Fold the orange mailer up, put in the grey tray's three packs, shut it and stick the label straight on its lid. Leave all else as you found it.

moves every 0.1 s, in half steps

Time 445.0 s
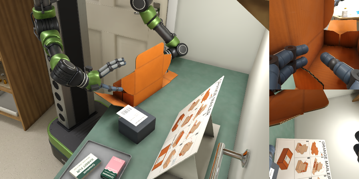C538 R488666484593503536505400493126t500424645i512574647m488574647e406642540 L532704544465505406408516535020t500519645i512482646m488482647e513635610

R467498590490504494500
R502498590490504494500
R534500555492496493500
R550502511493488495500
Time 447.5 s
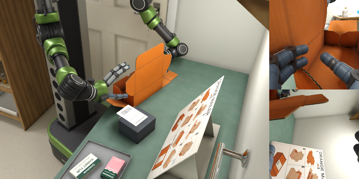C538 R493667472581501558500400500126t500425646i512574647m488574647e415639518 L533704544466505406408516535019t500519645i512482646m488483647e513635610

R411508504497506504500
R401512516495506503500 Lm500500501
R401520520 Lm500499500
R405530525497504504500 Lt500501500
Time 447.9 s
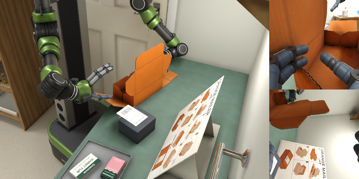C538 R479668473583503555502400502126t500425646i512574647m488574647e410641526 L532704544466505406408516535019t500519645i512482646m488483647e513635610

R418546532497504504500 Lm500500499
R432562538496506504500
R452580542
R473590540497504504500
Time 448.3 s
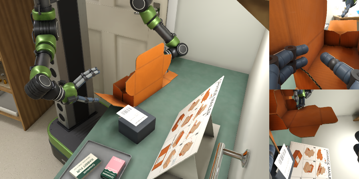C538 R463678479585506552504400504126t500425646i512574647m488574647e407642534 L532704544466505406408516535020t500519645i512482646m488482646e513635610

R499596538497504504500
R522594540496506504500
R544580548496506504500
R562564557496506504500 Lt500502500m500500501
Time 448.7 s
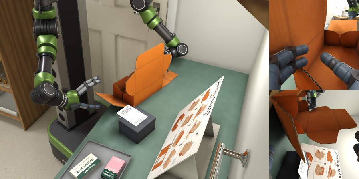C538 R465694486586508550506400506126t500425646i512574647m488574647e407642539 L532704544466505406408516535020t500519645i512482646m488482646e513635610

R573548566496506504500
R575534566496506504500
R555520548
hold
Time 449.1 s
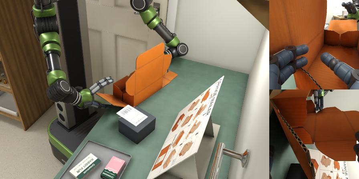C538 R477701497587511547508401508126t500425646i512574647m488574647e404642546 L533704544466505406408516535020t500519645i512482646m488482647e513635610

hold
Lm500499500
Lt500501501
Rt500505500i500496500m500496500
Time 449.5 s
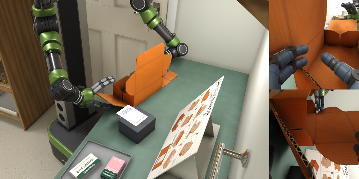C538 R478702497588511547508401508126t500425646i512574647m488574647e404642546 L533704544466505406408516535021t500520646i512482646m488482646e513635610

R504500503502502499500i500495500m500495500 Lm500499501
R507498505504502498500
R508496507506500495500t500503500i500497500m500497500
R507490505508500494500t500505501i500496501m500496501
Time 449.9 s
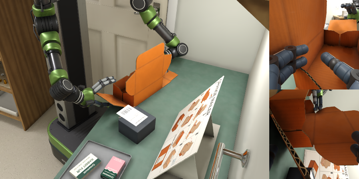C538 R478701498588509546507400507121t500430646i512568647m488568647e404642546 L532704544466505406408516535021t500520646i512482646m488482647e513635610

R507482505509500491500t500502500i500499500m500499500
R509476505509500491500t500504501i500497501m500497501 Lt500500499
R511474508511500490500t500498499i500502499m500502499
R512476512513500489500t500504501i500497501m500497501
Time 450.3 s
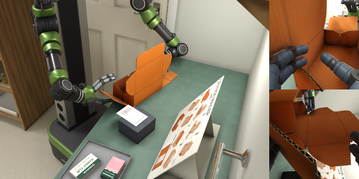C538 R479697499588502547502400501116t500433646i512566647m488566647e404642546 L532704544466505406408516535020t500519645i512482646m488482647e513635610

R515480513513500489500t500506501i500496501m500496501
R516484514511500490500t500505501i500497501m500497501
R516488514511500490500t500497499i500502499m500502499
R516492514511500490500t500495498
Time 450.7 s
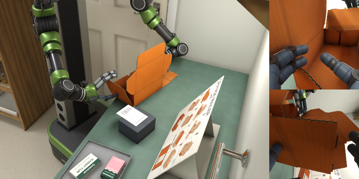C538 R482694502588492546495400493113t500435646i512565648m488565648e404642546 L533704545465505406408516535020t500519645i512482646m488481647e513635610

R513496513511500490500t500494498 Lt500501501
R512498512509500491500 Lm500501500
R512498512509500491500
R512500510509500491500
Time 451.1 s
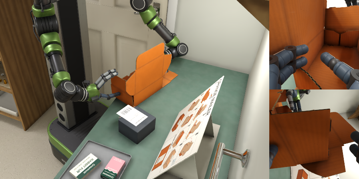C538 R484693504588485546489401488120t500430645i512567647m488567647e404642546 L532704544466505406408516535020t500519646i512482646m488482647e513635610

R511500508509500491500
R507500505510500493500
R505500502t500501501
Rt500502501
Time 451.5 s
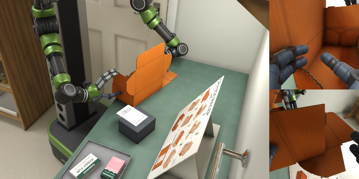C538 R484693504587480545486402484121t500429645i512567647m488567647e404642544 L532704544465505406408516535020t500519646i512482646m488482647e513635610

hold
R506500504503500496500t500503501 Lt500500499
hold
Rt500503501 Lm500501499
R506502504t500506501i500496500m500496500 Lt500501500
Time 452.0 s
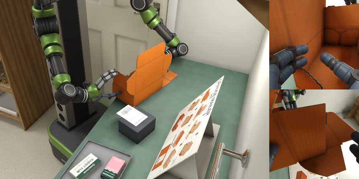C538 R484693504587480545486402484119t500431645i512567647m488567647e404642544 L533704544465505406408516535020t500519645i512482646m488482647e514635610

R507504505t500513500i500489500m500489500
R507506505i500489500m500489500
R506506504t500512500i500489500m500489500 Lm500501500
R505508502t500513500i500489500m500489500 Lm500500501
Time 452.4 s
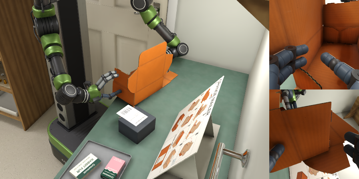C538 R484693505587480545486402484099t500441645i512557647m488557647e405642544 L533704545465505406408516535021t500519645i512482646m488481646e514635610

R504508500t500513501i500489500m500489500 Lt500497499i500503499m500502499
R503508501t500513500i500489500m500489500 Lt500494498i500505499m500504499
R503508501t500512500i500489500m500489500
R503508501t500501500i500499500m500499500
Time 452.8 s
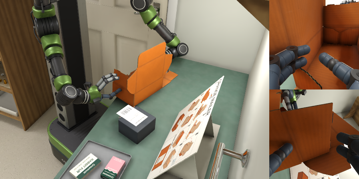C538 R485695505587479545485403483069t500457645i512543647m488543647e405642543 L533704545465505406408516535015t500516644i512486646m488481646e514635610

R504508500t500507499i500494499m500494499 Li500501500
R504508500t500516497i500487498m500487498 Lt500500501i500499500
R505510502t500526494i500479497m500479497 Lt500501501i500498500m500502500
R503510501t500524494i500480497m500480497 Lt500502501i500497500m500501500
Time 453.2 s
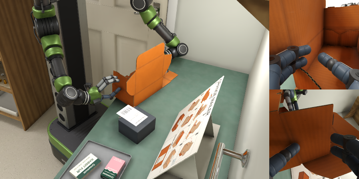C538 R485696505587479545485403483042t500472643i512531645m488531645e405642542 L532704544465505406408516535014t500515644i512486645m488482646e513635610

R503508501t500491502i500504501m500504501 Lt500502501i500497501
R503508501i500511502m500511502 Lt500502501
R503508501
R503508501 Lt500502500
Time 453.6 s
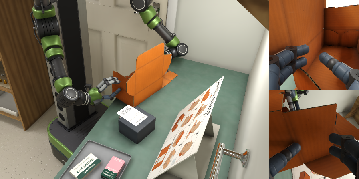C538 R485697505587478545485403483049t500468644i512533646m488533646e406642541 L532704544465505406408516535017t500517645i512483646m488482646e513635610

R503510501t500495501 Li500499500
R504510503t500495501
R504510504497500504500t500494501
R507510505495500507500t500492501
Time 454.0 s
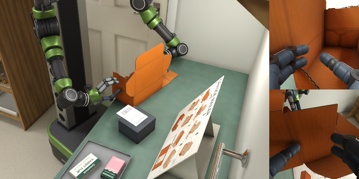C538 R485699505587479545485403483050t500468645i512535646m488535646e406642540 L532704544465505406408516535018t500517645i512483646m488482646e513635610

R509510509485500514500 Lt500499500i500501500
R512510512476500523500t500488502 Lm500502500
R514510515469500531500t500486502
R516506514465500533500
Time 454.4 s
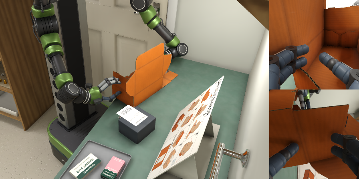C538 R485700506588491546494400493053t500466645i512535646m488535646e403642546 L532704544465505406408516535017t500516645i512483646m488482646e513635610

R517504516465500533500t500490501 Lt500501500m500501500
R517504516466500530500
R517506516469500531500t500497500m500499500 Li500499500
R513508513469500531500t500508499i500495500m500495500 Lt500502500
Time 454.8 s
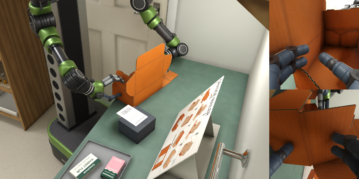C538 R488702509587521545515403516063t500456646i512537646m488535646e397641552 L533704544465505406408516535017t500516645i512484646m488482646e513635610

R513508513467500532500t500518497i500488498m500490498
R512506512464500531500t500525495i500481497m500484497
R515504513464500531500i500483497m500488497
R515504513464500531500t500510498i500492499m500498500 Li500501500
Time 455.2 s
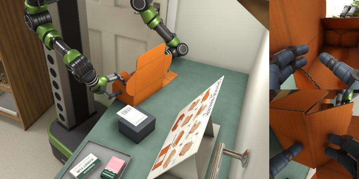C538 R489703510580546538533413536035t500473643i512528645m488522644e392640554 L533704544465505406408516535018t500517645i512483646m488482646e514635610

R516508514466500530500t500501500i500499500m500505501 Lt500500501
R516512514468500529500t500500502i500496501m500502502 Lm500502500
R516516514469500529500
R515518513471500528500t500499501i500498501m500499501
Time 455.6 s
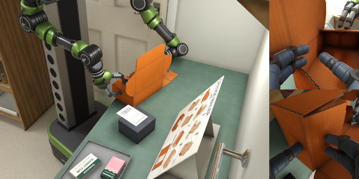C538 R490705512570566527547429552035t500473644i512525645m488524645e388639550 L532704544465505406408516535018t500517645i512484646m488481646e514635610

R513514509480500519500t500499501i500500501m500500501 Lm500502500
Rt500498501m500502501 Lt500501500i500499500
Ri500500501
Rt500499500
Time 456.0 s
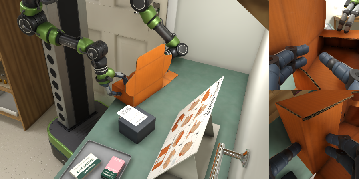C538 R491706512565573520553437557039t500470645i512527646m488525646e388640548 L532704544465505406408516535018t500517645i512483646m488481647e513635610

Rm500501500 Lm500502500
R506508504497498504500t500502500i500498500m500500499 Lt500502500
R506512504488500512500t500505499i500495499m500497499
R504518504478500522500
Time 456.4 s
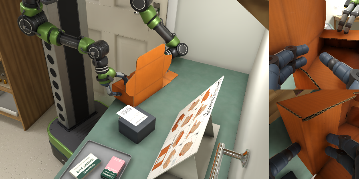C538 R491707512562576518555441560038t500471645i512528646m488524646e389640547 L532704544465505406408516535019t500518645i512483646m488481647e513635610

R504524504471500528500m500498500
R504526504469500529500
R504526503472500525500
R503524501477500520500
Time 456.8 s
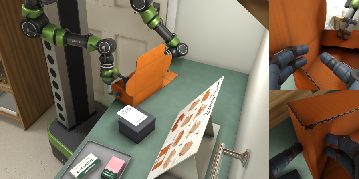C538 R491711513550587504562461568035t500473644i512526646m488523646e392641543 L533704544465505406408516535019t500518645i512483646m488481647e513635610

R502522499482498518500m500499500
R499518498485496514500t500502500i500495499m500497499
R496516497489494510500t500503500i500494499m500496499
R496512497494490505500t500504500
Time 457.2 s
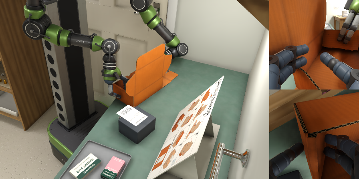C538 R491713513543590498563472572030t500475644i512524645m488522645e395641541 L533704544465505406408516535020t500518645i512483646m488481647e513635610

R494510496495488503500t500505500i500494500m500496500
R494508496496488502500t500505499i500493499m500495499
R496506497495492503500t500506499i500492499m500494499
R499506498494498505500t500506498i500492498m500493499
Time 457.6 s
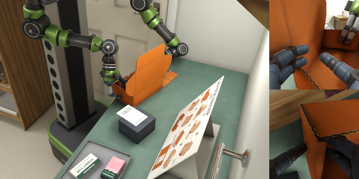C538 R490714512542591498559475577021t500480643i512520646m488518645e394641541 L533704544465505406408516535020t500518645i512483646m488481647e513635610

R501504497494502505500t500506498i500492498m500493499
R503504496494504505500t500507498i500492498m500493499
R503504496494504505500t500507498i500493499
R503506496495502507500t500508498i500493499m500494499
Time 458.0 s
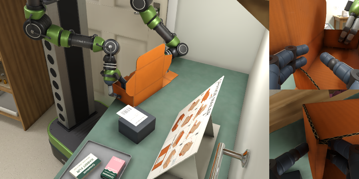C538 R490715512539592493561480577012t500484642i512514644m488513645e395641541 L533704544465505406408516535020t500518645i512483646m488481647e513635610

R501504497496502504500t500508498i500494499m500494498
R500504496t500509498i500494499m500493498
Rt500509497i500494499m500493498
Rt500510497i500494499m500492498
Rt500510496i500492498m500490497
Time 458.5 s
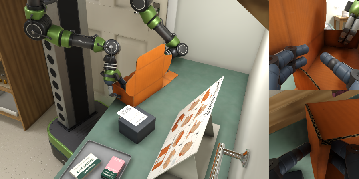C538 R489715511538592492562482576004t500488642i512509645m488509645e396641540 L533704544465505406408516535020t500518645i512483646m488481647e513635610

Rt500511496i500491497
Rt500512495m500489496
Rt500513494i500490496m500488495
Rt500514494i500489496m500487495 L495506503496500502500
Rt500515493i500489495m500487494 L494496501493502504500
L496488500488506508500
Rt500517493i500488495m500485494 L495478498486508512500
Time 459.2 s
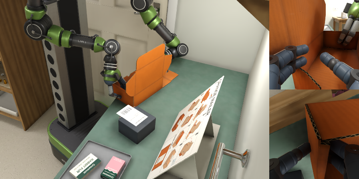C538 R489715511538592492562482576004t500488642i512509645m488509645e396642540 L532703544464503407408515536019t500518645i512483646m488481647e515635609

L495472498482508509500
L493470499479506504500i500499500m500500499
L493478499484502499500m500499500
Rt500517492i500487494m500484493 Lm500499500
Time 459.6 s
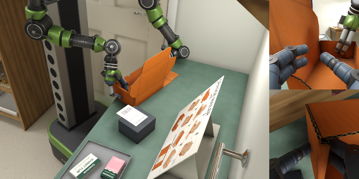C538 R490715511538592492562482576004t500489643i512509645m488509645e396641540 L532699544461492408409515538019t500519645i512482646m488483646e523630606

hold
hold
hold
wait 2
L488490490488502490500t500509500i500492500m500491500
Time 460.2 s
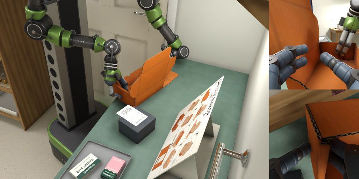C538 R490715511538592492562482576004t500489643i512509645m488509645e396641540 L532698544461490408409516537020t500519645i512482646m488482646e522631606

L479484481477502480500t500517500i500483500m500483500
L474480479474500475500t500524500i500476500m500476500
L477480485480496474500t500527500i500472500m500473500
L479482488488494475500t500528500i500471500m500472500
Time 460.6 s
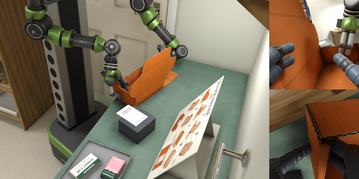C538 R490715511538592492562482576004t500489643i512509645m488509645e396641540 L528695540459485410412534534073t500546646i512456647m488456647e512635608

L480480487488494475500t500526500i500476500m500471500
L476480483482494473500t500524499i500478500m500475499
L473478478477496467500m500484499
L471478472473496464500t500509499i500490499m500491499
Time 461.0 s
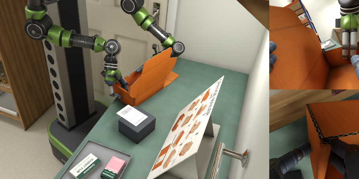C538 R490715511538592492562482576004t500489643i512510645m488509645e396641540 L524692537459482411419553527126t500573645i512430647m488428647e501639612

Rt500514493i500488495m500486493 L470478470472496462500i500495499m500495499
Rt500516492i500487494m500484492 L469480469472496462500m500499500
L469482469472496461500i500498500
L469486469470496461500
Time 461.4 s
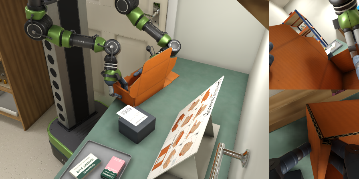C538 R490715511538592492562482576004t500489643i512510645m488509645e396641540 L520688532456478413432571516126t500575645i512426646m488425646e493641614

L470488470470496461500
L469490469472496462500
L469490469472496462500
L467492469472494462500
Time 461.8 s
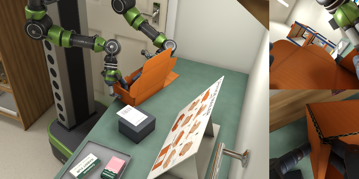C538 R490715511538592492562482576004t500489643i512510645m488509645e396641540 L514686526452473416453588499126t500575645i512426647m488425646e489641615

L468494471472496462500
L466494472472496462500
L466496472472496462500
L462498468476496465500
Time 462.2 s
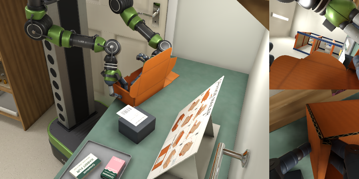C538 R490715511538592492562482576004t500489643i512510645m488509645e396641540 L508685520447471420474595483126t500575645i512426647m488425646e485642617

L458500461480496474500
L456502452488498484500
L457504445
L458504443
